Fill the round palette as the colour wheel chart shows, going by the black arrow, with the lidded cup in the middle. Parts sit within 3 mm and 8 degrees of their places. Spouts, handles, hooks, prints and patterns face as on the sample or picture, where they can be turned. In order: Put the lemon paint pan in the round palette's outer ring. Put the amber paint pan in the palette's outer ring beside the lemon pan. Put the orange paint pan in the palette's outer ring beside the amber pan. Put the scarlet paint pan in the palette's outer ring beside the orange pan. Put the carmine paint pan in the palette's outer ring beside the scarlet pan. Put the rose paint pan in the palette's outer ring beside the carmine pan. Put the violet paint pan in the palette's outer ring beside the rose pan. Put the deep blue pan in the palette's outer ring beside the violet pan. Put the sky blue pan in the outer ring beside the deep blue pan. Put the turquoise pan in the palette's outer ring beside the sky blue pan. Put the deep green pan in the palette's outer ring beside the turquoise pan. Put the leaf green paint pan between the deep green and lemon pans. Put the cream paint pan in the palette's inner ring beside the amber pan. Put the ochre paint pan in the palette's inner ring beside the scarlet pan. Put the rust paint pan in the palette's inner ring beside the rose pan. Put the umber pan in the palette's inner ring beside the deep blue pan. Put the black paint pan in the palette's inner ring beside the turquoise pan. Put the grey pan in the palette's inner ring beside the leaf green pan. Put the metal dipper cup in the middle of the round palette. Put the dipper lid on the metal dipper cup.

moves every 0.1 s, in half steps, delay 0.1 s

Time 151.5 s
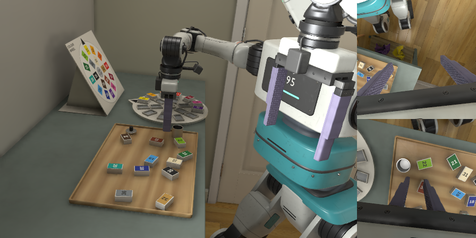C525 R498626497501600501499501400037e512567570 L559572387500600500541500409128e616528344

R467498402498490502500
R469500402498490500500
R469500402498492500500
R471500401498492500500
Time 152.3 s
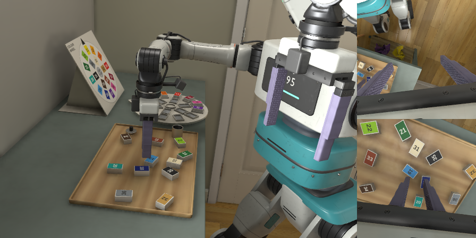C525 R486626455501600501513501401037e495566529 L559572387500600500541500409128e616528344

R493508481498498502500
hold
hold
R500500502500500500500
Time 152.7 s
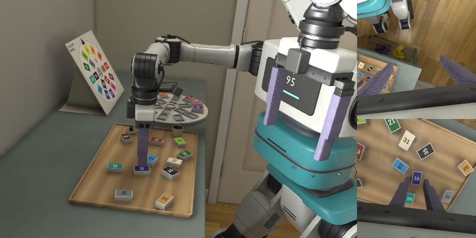C525 R484628449500600500514500401037e495567523 L559572387500600500541500409128e616528344

R500504500
R500522500
R500542498
R500542498
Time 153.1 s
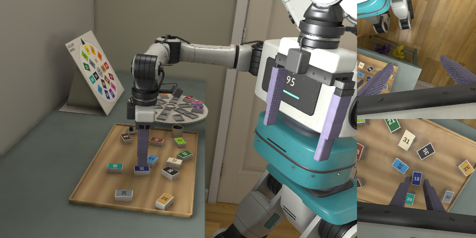C525 R484630449500600500514500401037e495568524 L559572387500600500541500409128e616528344

R500530500
R500514500
hold
hold
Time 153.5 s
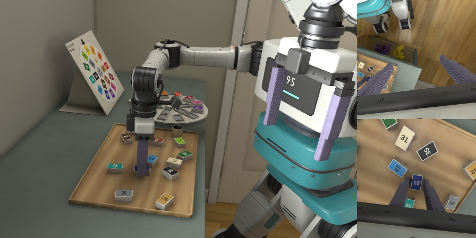C525 R484636449500600500514500401037e495571524 L559572387500600500541500409128e616528344

R500500500500500500485
hold
hold
hold
hold
hold
R500500500500500500496
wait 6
R500476500
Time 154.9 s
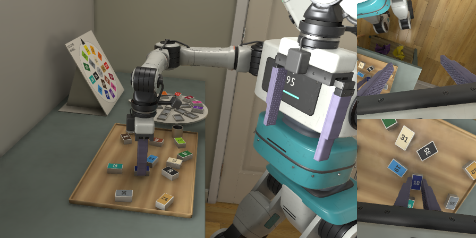C525 R484636449500600500514500401026e495571524 L559572387500600500541500409128e616528344

R501450504500502500500
R506442523500506500500
R514448551500512498500e503470548 Le500500500
R522466578500520498500
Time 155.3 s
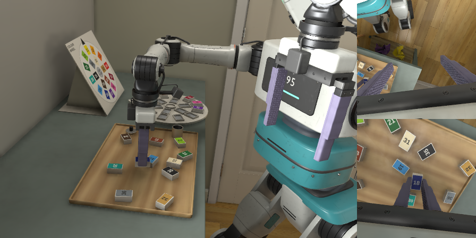C525 R485628451500600500512500401026e495567526 L559572387500600500541500409128e616528344

R526484595502524500500
R529496601502524500500
R531500600500524498500
R534502602502524498500
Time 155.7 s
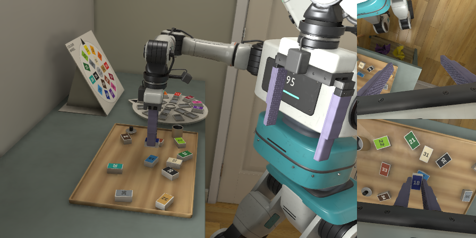C525 R490623471499600500496500400026e499565545 L559572387500600500541500409128e616528344

R534502602502524498500
R533500600502524498500
R533500600502524498500
R536500602502524500500
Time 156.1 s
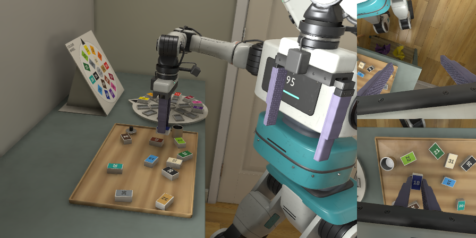C525 R497623493500600499477499403026e510566567 L559572387500600500541500409128e616528344

R538500602502524500500
R539500599502524498500
R539502597500524498500
R539502597500526500500
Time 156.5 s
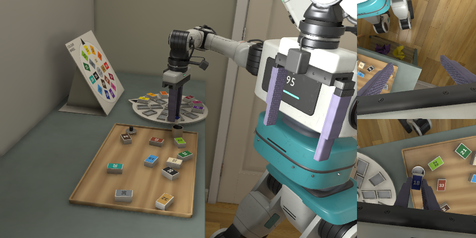C525 R505623515500600500460500408026e530566585 L559572387500600500541500409128e616528344

R539500599502526500500e623504548
R541500599502524500500e627508537
R541502595502522498500e629512523
R539510587502522498500e619510510
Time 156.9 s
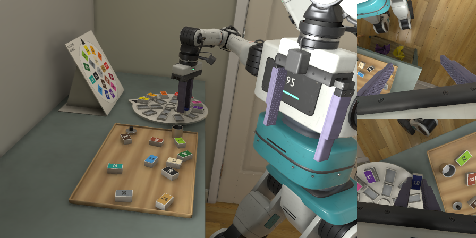C525 R514623537500600499443499418026e558567597 L559572387500600500541500409128e616528344

R533518574502518500500
R522526549502512500500
R512528526502506500500
R503518510
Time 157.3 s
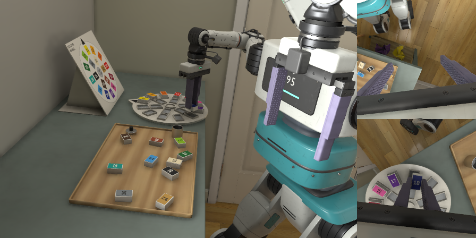C525 R521627552500600500433500426026e581568598 L559572387500600500541500409128e616528344

hold
hold
hold
R500510502
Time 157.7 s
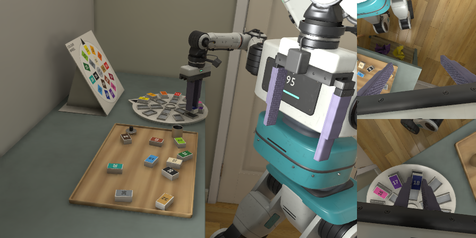C525 R522629553500600500432500427026e582568597 L559572387500600500541500409128e616528344

R500520502
R500522502
R500518500
R500514500
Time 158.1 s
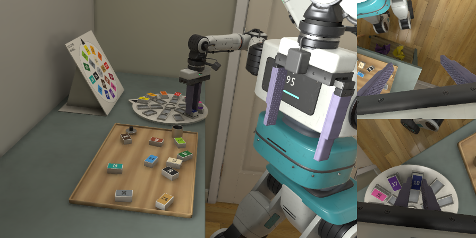C525 R522633554500600500432500427026e583568597 L559572387500600500541500409128e616528344

R500510500
R500506500
hold
hold
R500500500
